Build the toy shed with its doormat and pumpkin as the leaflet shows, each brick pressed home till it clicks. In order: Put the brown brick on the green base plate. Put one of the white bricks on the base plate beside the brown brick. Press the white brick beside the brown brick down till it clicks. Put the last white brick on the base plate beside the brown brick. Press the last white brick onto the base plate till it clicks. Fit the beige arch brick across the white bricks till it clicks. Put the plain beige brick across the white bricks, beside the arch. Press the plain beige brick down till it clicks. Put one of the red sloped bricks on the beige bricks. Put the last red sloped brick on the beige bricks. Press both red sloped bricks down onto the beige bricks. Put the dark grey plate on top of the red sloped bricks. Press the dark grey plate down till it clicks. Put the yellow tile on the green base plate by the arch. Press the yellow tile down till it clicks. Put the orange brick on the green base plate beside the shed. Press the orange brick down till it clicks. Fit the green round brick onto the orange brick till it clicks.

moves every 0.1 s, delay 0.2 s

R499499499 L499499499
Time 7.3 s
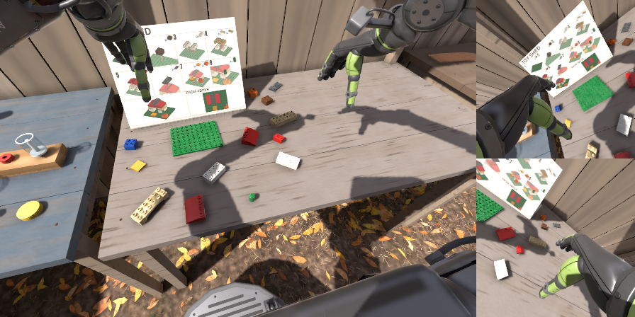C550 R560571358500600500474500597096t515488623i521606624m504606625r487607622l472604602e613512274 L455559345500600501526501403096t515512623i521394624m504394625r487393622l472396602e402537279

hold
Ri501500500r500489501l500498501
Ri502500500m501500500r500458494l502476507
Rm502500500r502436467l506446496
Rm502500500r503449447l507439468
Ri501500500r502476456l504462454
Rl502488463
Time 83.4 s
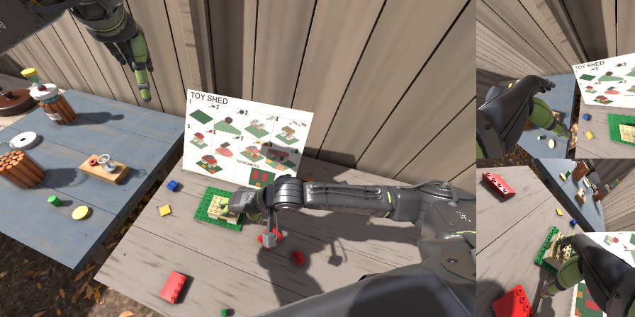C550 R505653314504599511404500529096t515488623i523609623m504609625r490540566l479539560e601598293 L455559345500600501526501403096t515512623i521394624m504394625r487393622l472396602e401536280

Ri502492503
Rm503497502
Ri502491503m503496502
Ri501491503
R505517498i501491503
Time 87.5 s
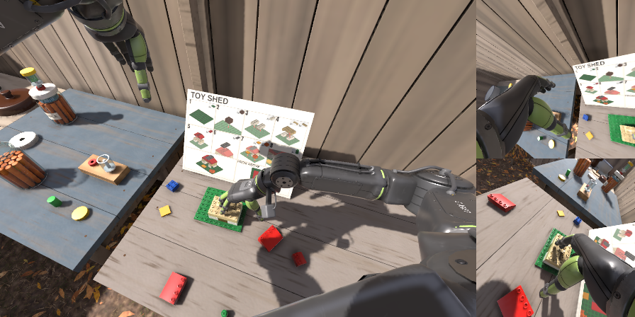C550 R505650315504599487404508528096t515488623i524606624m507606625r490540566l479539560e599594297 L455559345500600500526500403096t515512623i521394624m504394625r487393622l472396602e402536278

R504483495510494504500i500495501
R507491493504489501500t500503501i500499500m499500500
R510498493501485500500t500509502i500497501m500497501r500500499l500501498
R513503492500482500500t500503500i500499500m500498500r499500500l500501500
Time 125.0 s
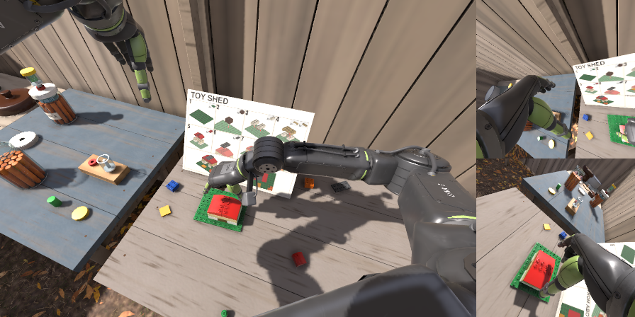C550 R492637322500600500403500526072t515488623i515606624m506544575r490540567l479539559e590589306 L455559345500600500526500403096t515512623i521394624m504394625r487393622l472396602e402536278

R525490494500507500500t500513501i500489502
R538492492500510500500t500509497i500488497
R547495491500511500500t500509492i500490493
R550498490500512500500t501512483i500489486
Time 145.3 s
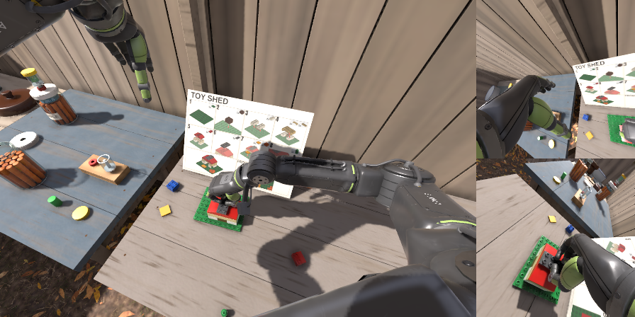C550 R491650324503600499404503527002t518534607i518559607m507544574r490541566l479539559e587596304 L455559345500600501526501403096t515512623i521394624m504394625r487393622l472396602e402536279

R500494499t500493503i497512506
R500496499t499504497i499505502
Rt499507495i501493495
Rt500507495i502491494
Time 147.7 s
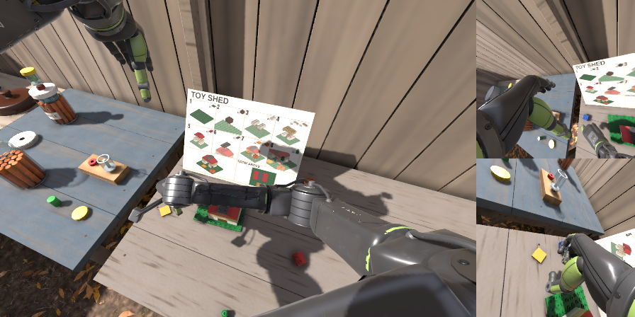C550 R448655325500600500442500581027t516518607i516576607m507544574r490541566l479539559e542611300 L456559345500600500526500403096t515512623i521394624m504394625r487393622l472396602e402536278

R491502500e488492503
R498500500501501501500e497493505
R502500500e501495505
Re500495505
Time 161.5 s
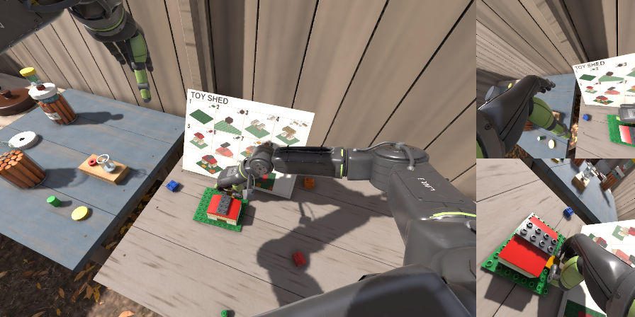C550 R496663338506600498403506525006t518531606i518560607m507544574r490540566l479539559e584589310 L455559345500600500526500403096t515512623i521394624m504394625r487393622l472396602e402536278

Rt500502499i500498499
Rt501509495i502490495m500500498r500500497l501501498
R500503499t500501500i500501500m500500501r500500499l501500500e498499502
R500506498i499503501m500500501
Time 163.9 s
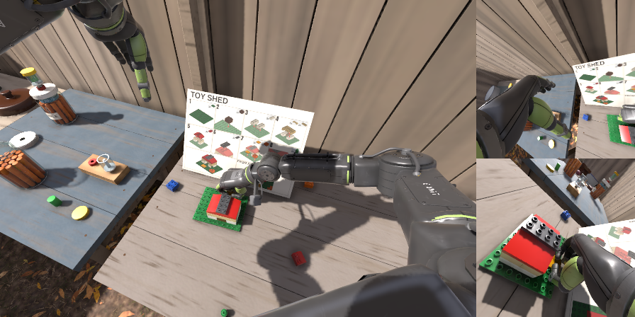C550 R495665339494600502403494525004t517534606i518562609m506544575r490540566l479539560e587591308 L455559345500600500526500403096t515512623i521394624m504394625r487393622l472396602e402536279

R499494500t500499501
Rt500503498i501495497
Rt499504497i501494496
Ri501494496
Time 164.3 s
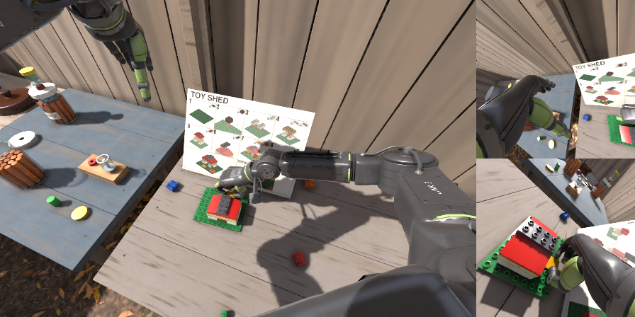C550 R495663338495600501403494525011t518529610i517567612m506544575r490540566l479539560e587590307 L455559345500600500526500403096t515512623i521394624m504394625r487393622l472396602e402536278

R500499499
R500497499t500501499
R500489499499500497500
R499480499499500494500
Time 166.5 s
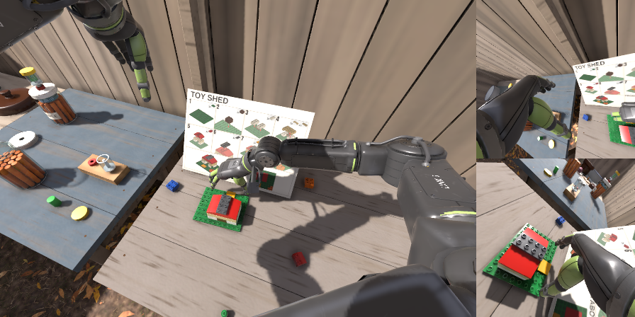C550 R495652338500600500403500526096t515488623i524606624m507606625r490540566l479539560e588585310 L455559345500600500526500403096t515512623i521394624m504394625r487393622l472396602e402536278

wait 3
R510493495500505500500t500518501i500484501m500487500
R521489491500511500500
R531491487500515500500t500515501i500487500m500488500e530493483
R538496484500517499500t500507500i500495500m500488500e533494478
R541498483500518499500t500506500i500494500m500490500e534495474
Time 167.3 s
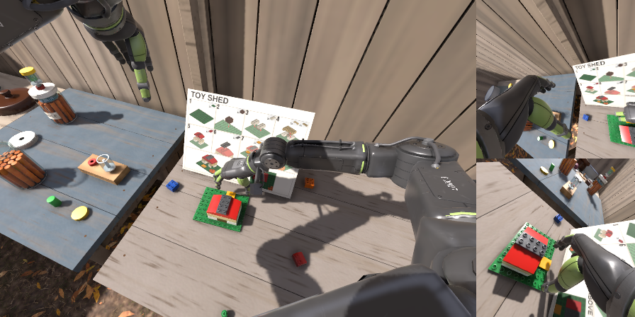C550 R500650337500600500406500533078t515501624i524593625m507596625r490540566l479539560e593584307 L455559345500600500526500403096t515512623i521394624m504394625r487393622l472396602e402536278

R540499482500518500500i500494500m500495500
R540499483500518500500t500504500i500498500
R540499483500518500500t501511500i500496500m500496500r500500498l500500498
R539499483500517500500t500500501i500499500m500498500r500500501l501500500
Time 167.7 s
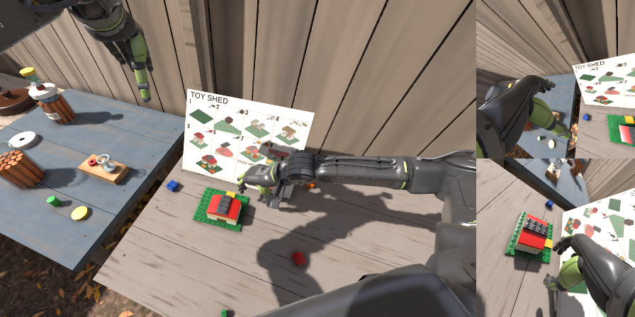C550 R519649329500600500420500560060t515510624i524584625m506585625r490540566l479539560e611580292 L455559345500600500526500403096t515512623i521394624m504394625r487393622l472396602e402536278

R539499483499517499500t500498500r500500501l500500501
R540500483499518499500r500500501l500500501
R540500483500518500500
R540499484500518500500
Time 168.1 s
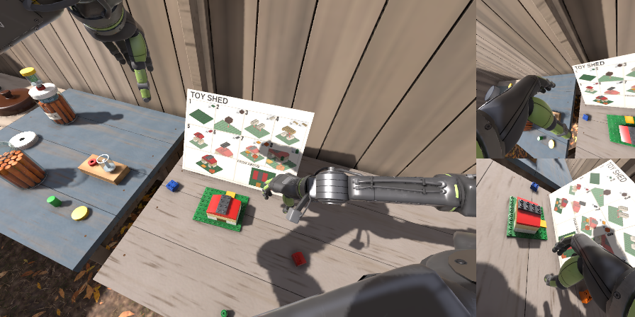C550 R535649323500600500436500577055t515513625i524583625m506583625r490540566l479539559e620575283 L455559345500600500526500403096t515512623i521394624m504394625r487393622l472396602e402536279

R540499487500518500500
R540500497499518500500
R538500508499518500500
R529500523500518499500
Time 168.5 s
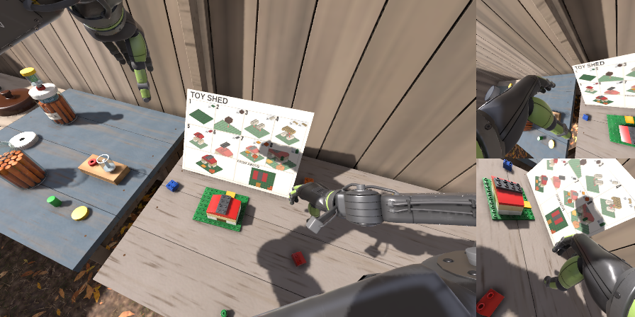C550 R553649316500600501459499591057t515511624i524583625m506583625r490540566l478539560e627564272 L455559345500600500526500403096t515512623i521394624m504394625r487393622l472396602e402536279

R518501534500518499500
R508501541500518500500
R503501543500518500500
R500500543500518499500
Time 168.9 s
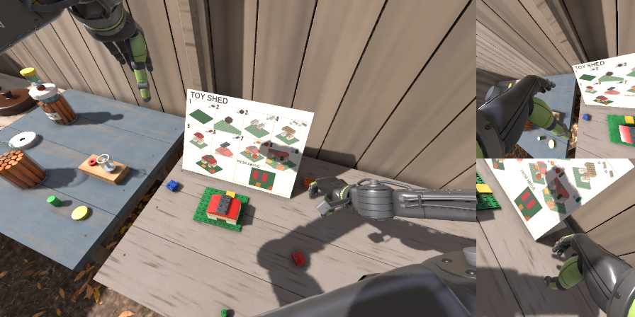C550 R566650328500600500489500599057t515511624i524583625m506583625r490540566l478539560e627564273 L455559345500600500526500403096t515512623i521394624m504394625r487393622l472396602e401536279

R500500540500517499500e485522523
R499499532500513500500e486514521
R499498522501509500500e490510514
R500499510501505499500
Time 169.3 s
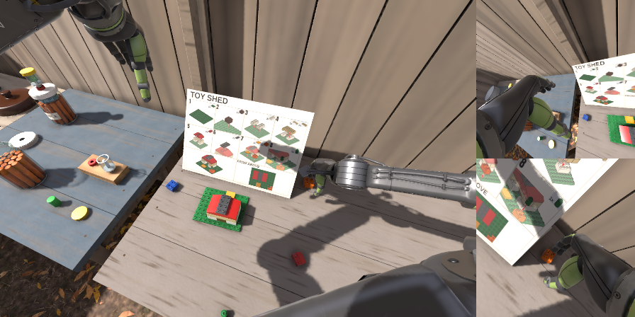C550 R567651346500600499515501599057t515511624i524583625m506583625r490540566l478539560e621573281 L455559345500600500526500403096t515512623i521394624m504394625r487393622l472396602e401536278

hold
hold
hold
hold
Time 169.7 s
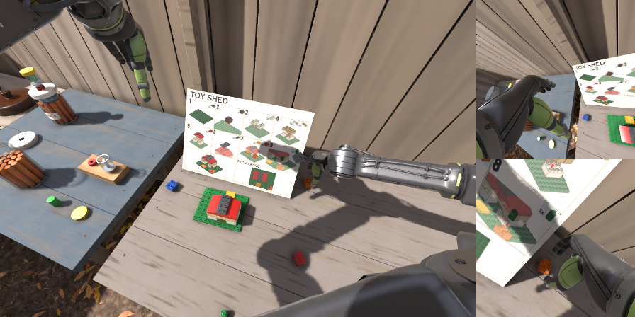C550 R567651350500600500521500598057t515511624i524583625m506583625r490540566l478539560e620574283 L455559345500600500526500403096t515512623i521394624m504394625r487393622l472396602e402536278

R499511501500500500500t500506500i500495500m500495500
R500523502
R500524500500501500500i500495500m500495500
R500517500t500504500i500495500m500495500
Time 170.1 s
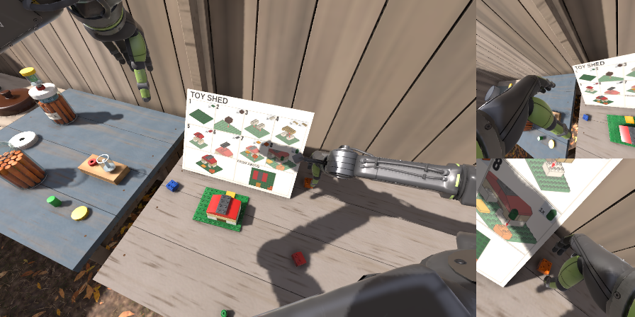C550 R567653351500600500521500598056t515512624i524582625m506583625r490540566l478539560e619575284 L455559345500600500526500403096t515512623i521394624m504394625r487393622l472396602e402536279

R500511499t500504500i500495500m500495500
R499505499i500495500m500495500
R499501499t500504500i500495500m500495500
Ri500495500m500495500
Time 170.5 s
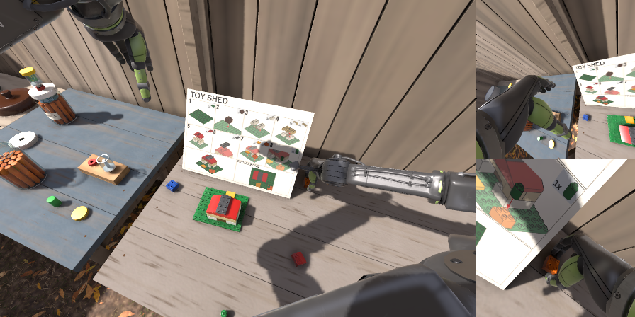C550 R567661351500600500522500598042t515518624i524575625m506575625r490540566l478539560e617580284 L455559345500600500526500403096t515512623i521394624m504394625r487393622l472396602e402536278

Rt500504500i500495500m500495500
Rt500504500i500495500m500495500
Rt500504500i500495500m500495500
Rt500499500i500495500m500495500
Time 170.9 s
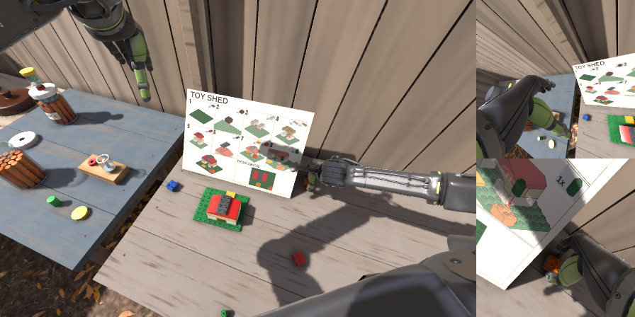C550 R567662351500600500522500598032t515522624i524569625m506569625r490540566l478539560e617580285 L455559345500600500526500403096t515512623i521394624m504394625r487393622l472396602e402536278

R500498499t501515496i499493498m500494497r500500499l500500499
R500494499t503532489i498487495m499487494r500500497l501500497
R499488499t505545480i497481492m499482491
R499481499t505542481r500500497
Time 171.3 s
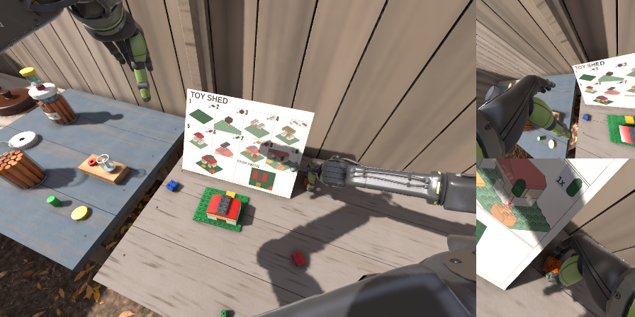C550 R567662351500600500522500598027t515523624i524565625m507565625r490540566l478539559e617580284 L455559345500600500526500403096t515512623i521394624m504394625r487393622l472396602e402536278

R499477497500499500500t505542481i497479492m499480491r500500497l501500498
R497478489500494500500l501500498
R494483478500489500500r500500497l500500498
R491488467500485500500r500500497l500500498
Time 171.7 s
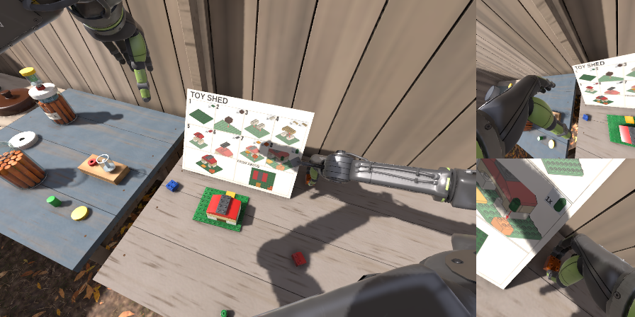C550 R567655351500600500521500598025t515526624i523565625m507566625r490540562l479539556e619577284 L455559345500600500526500403096t515512623i521394624m504394625r487393622l472396602e402536278

R488492459500483500500
R480495461500482500500r500501497l500501498
R471496468500482500500
R463497479500482500500
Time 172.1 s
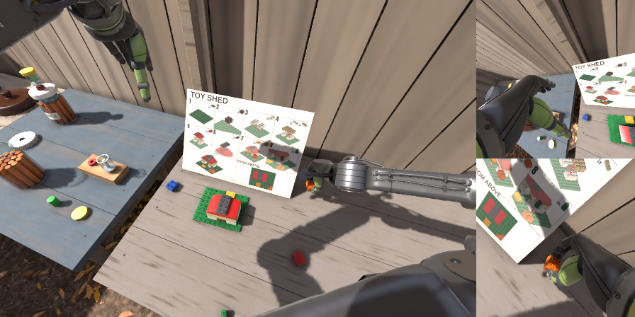C550 R562650336500600500497500600025t515525624i523565625m506566625r490540559l479539554e624569277 L455559345500600500526500403096t515512623i521394624m504394625r487393622l472396602e401536279

R457498490500482500500r500501499l500501499
R455498499500483500500
R456498504500483500500e481519523
R456498507500482501500r499501499l500501499e479515525
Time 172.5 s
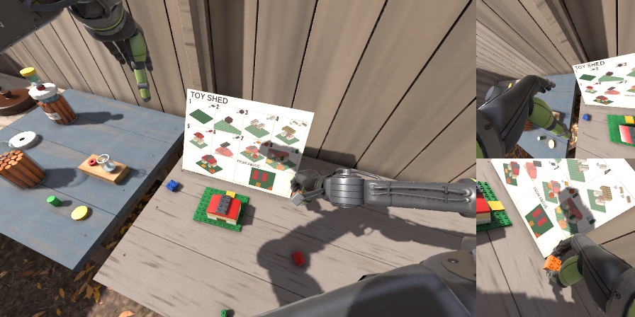C550 R548649329500600500473500596025t515525624i523565625m506566625r490541557l478541552e622573280 L455559345500600500526500403096t515512623i521394624m504394625r487393622l472396602e402536279

R456498508500482501500
R455499508500482500500
R456499507500482500500
R456498507500482500500
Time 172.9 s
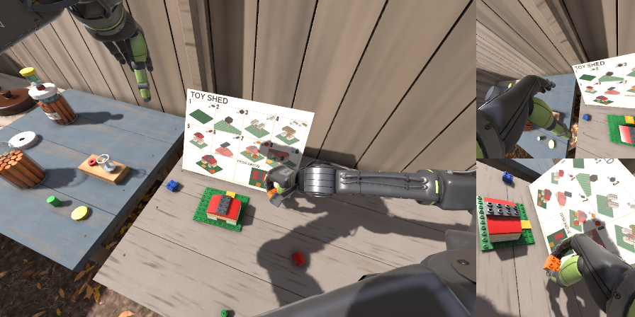C550 R529649332500600500448500586025t515525624i523565625m506566625r490542556l478542551e613581290 L455559345500600500526500403096t515512623i521394624m504394625r487393622l472396602e402536278

R456498508501482501500
R455499508501482501500
R456499507500483500500
R458498507500483500500e465498523
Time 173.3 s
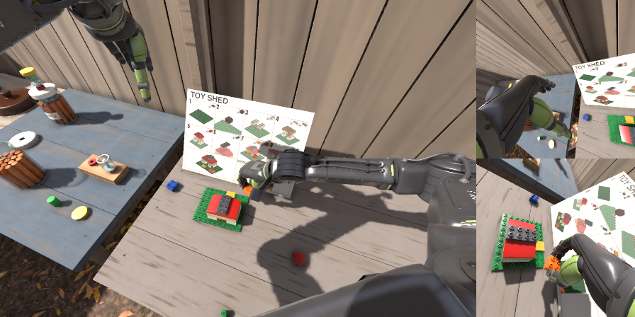C550 R507649336500600500424500566025t515525624i523565625m506566625r490542556l478542551e597587303 L455559345500600500526500403096t515512623i521394624m504394625r487393622l472396602e402536278

R460499507500484501500e465496521
R465501506501486501500
R470503504501488500500
R475503504500489500500
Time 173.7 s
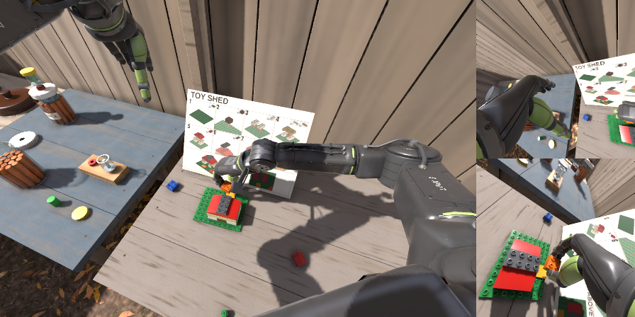C550 R491649339500600499412500547025t515525624i523565625m506566625r490542556l478542551e585586310 L455559345500600500526500403096t515512623i521394624m504394625r487393622l472396602e402536278

R479503503500491500500
R486505502501493501500
R492507500501495501500
R496506500500497500500
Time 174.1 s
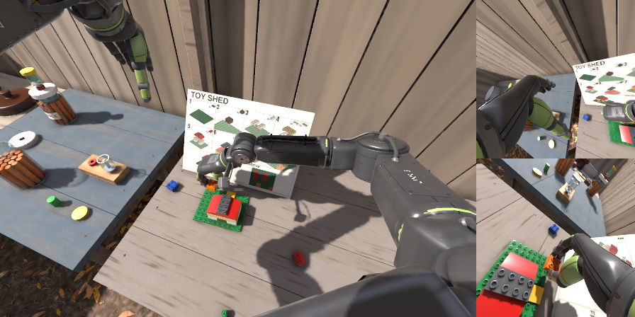C550 R478651342500600500405500530025t515525624i523565625m506566625r490542556l478542551e572587315 L456559345500600500526500403096t515512623i521394624m504394625r487393622l472396602e402536278

R497503500500498500500
R499500499500499500500
hold
R501499499
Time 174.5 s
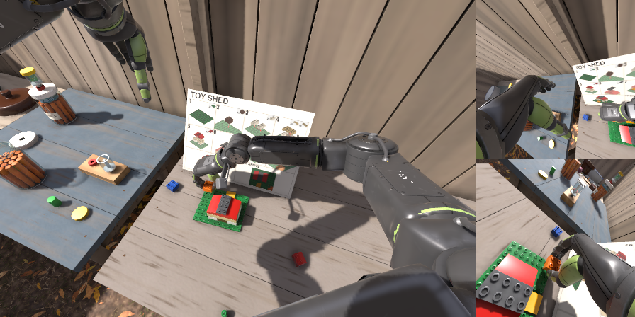C550 R476654342500600500403500526025t515525624i523565625m506566625r490542556l478542551e570588315 L456559345500600500526500403096t515512623i521394624m504394625r487393622l472396602e402536278

hold
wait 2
R499508500
R499516500
R499514500
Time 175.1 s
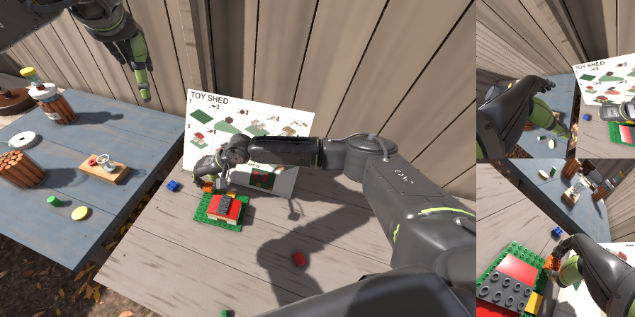C550 R477654342500600500403500526025t515525624i523565625m506566625r490542556l478542551e570588315 L455559345500600500526500403096t515512623i521394624m504394625r487393622l472396602e402536278

R498507501
R498503501
R499501501
R499501501
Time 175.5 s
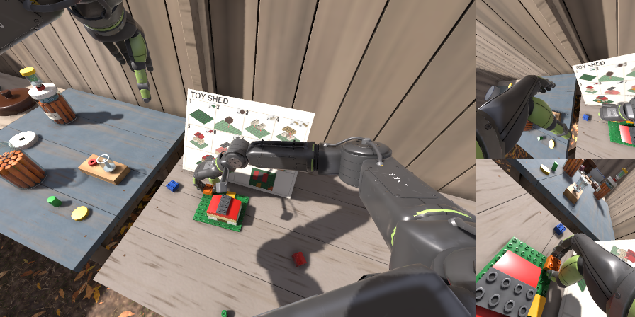C550 R476659343500600500403500526025t515525624i523565625m506566625r490542556l478542551e568590314 L455559345500600500526500403096t515512623i521394624m504394625r487393622l472396602e402536278

hold
R500501500
R501502499500501500500
hold
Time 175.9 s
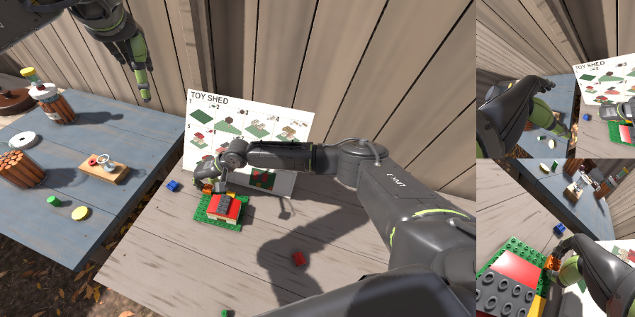C550 R475660344500600500403500526025t515525624i523565625m506566625r490542556l478542551e567591314 L455559345500600500526500403096t515512623i521394624m504394625r487393622l472396602e402536278

hold
R500501499t502533488i499484495m499484494r500501500
R500500499t500512497i500494498m500494498
Rt500499500i500501500m500501500r500499500
R501499499t500497500i499503500m500503500r500499500
R501497499t500496500i499505500m500505500
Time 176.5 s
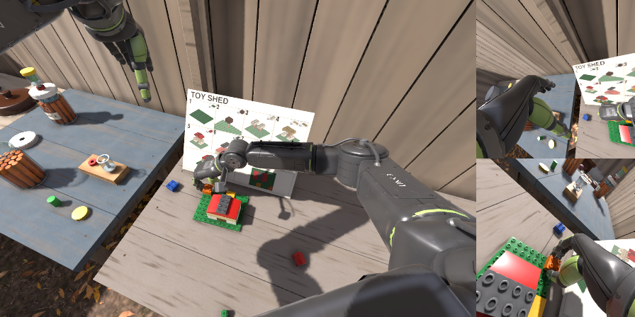C550 R475660344500600500404500526026t515524624i524566625m507566625r490543556l478542551e567591314 L455559345500600500526500403096t515512623i521394624m504394625r487393622l472396602e402536278

R500494499t500490500i500512500m500512500r500500503l500498504
R500483499499500500500t500492500m500510500r500499504l500499503
R503474499496499499500t500496500i501505500m500505500r500499507l501498506
R514481497492500497500l501500503
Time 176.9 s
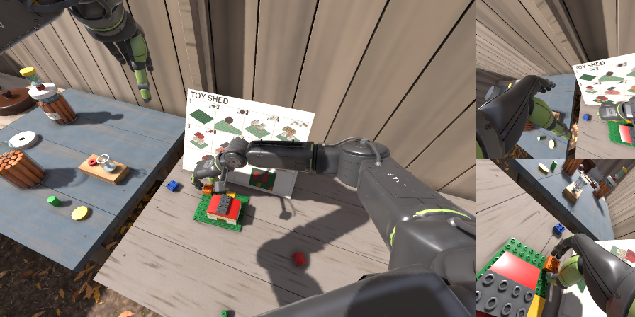C550 R476658343500600500404500526042t515517624i523575625m507575625r490541558l478541553e568590314 L456559345500600500526500403096t515512623i521394624m504394625r487393622l472396602e402536278

R522493494490500496500r500500504l500500503
R518501495493500497500t500501500r500500502l500500502e507494501
R508504498r500500502e501498501
R502507499r500500502
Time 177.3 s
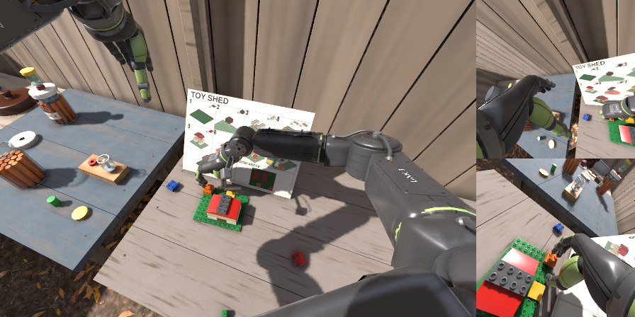C550 R482652342504599488404507526047t515515624i524577625m507577625r490540564l478540557e572586315 L456559345500600500526500403096t515512623i521394624m504394625r487393622l472396602e402536278

R500509499l501500501
R501508498
R504508497l500499501
R505508496m500502501l500499501
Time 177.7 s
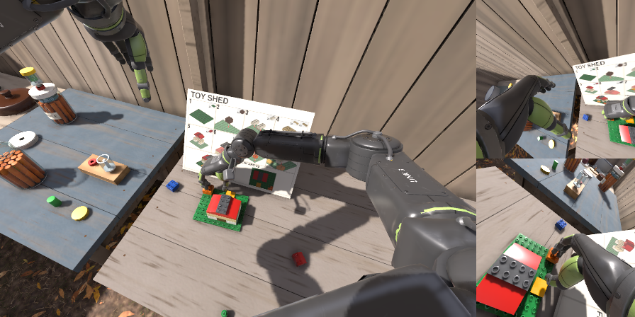C550 R483655342504599488404507526046t515516624i524577625m507576625r490540566l479540559e572586315 L455559345500600500526500403096t515512623i521394624m504394625r487393622l472396602e402536278

hold
Ri500501501m500501502
Rm500501502
hold
hold
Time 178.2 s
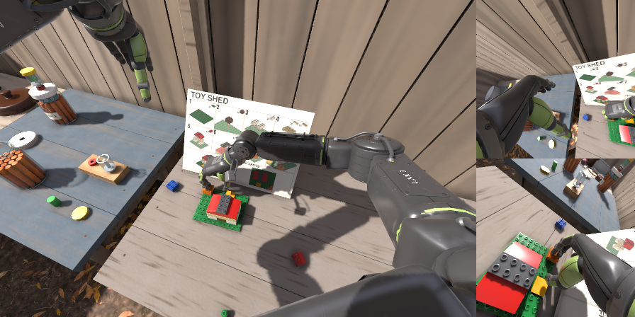C550 R483656342503599489404506526046t515516624i524577626m506577625r490540566l478539560e573587315 L455559345500600500526500403096t515512623i521394624m504394625r487393622l472396602e402536279

R504511495
R505514494i500502500m500502502
R506513494504499496500
R506512493510499493500
R505512493512500492500i500501499m500501503
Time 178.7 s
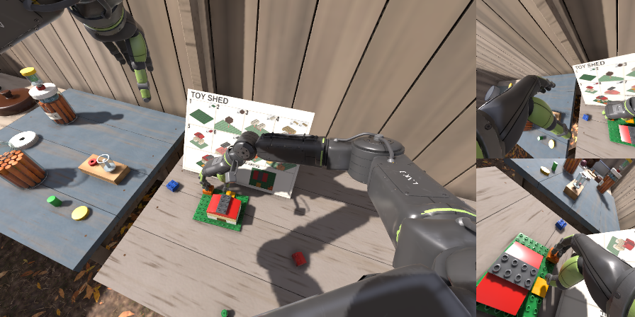C550 R483656342502599490404504526046t515516624i524577626m506577624r490540566l478539560e574588315 L455559345500600501526501403096t515512623i521394624m504394625r487393622l472396602e402536279

R504512494511500493500
R505512495506500495500
R505510496
R502501499499500496500
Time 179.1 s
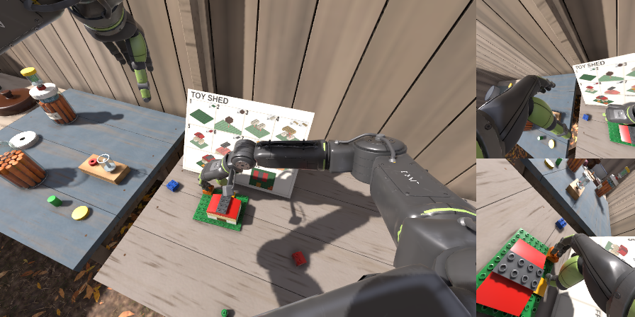C550 R483657342507600507404505526046t515516624i524577625m506578625r490540566l478539560e574587315 L455559345500600500526500403096t515512623i521394624m504394625r487393622l472396602e402536279

R499492501i501500501
R498491501
R498492499m500499499
R500496498i500499500
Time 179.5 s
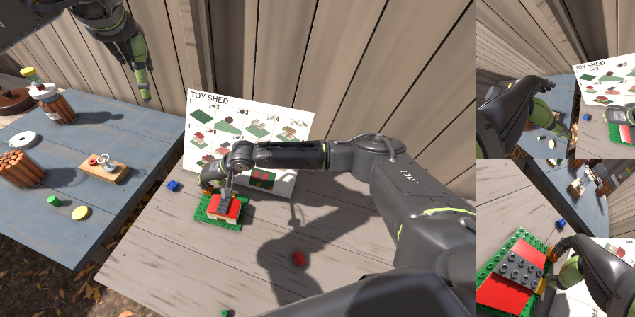C550 R483655341510599509404507526048t515516624i524579625m506579627r490540566l478539560e574587315 L455559345500600500526500403096t515512623i521394624m504394625r487393622l472396602e402536279

Rm500499498
hold
hold
R501489500496500506500
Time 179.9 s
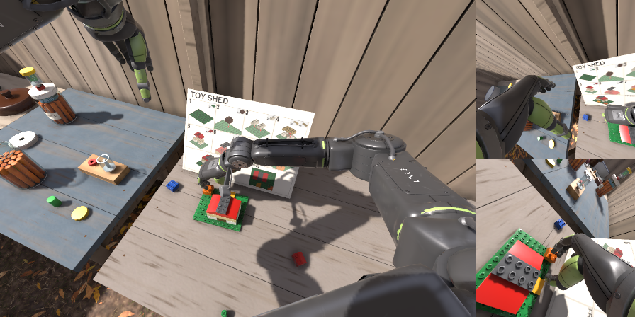C550 R483654341510599508404508526046t515516624i524577625m506577625r490540566l478539560e573586315 L456559345500600500526500403096t515512623i521394624m504394625r487393622l472396602e402536278

R502479500492500511500t501506500i499497500m500497500r500500499l500500499
R502474498493495508500t500502500i499498500m500498500r500499500l501500500
R501474492497490503500t501508499i499496499m500496499r500500499l500500499e505485504
R502479481500486500500t500499500i501500500m500500501r500500501l501500500e505487503
